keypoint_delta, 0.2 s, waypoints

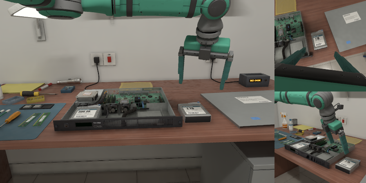R 220 191 698, 7 91 41, 94 8 -34, 128. Camera 1126, -1 30 95, 100 3 0

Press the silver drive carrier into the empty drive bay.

R514551569472506460491483562
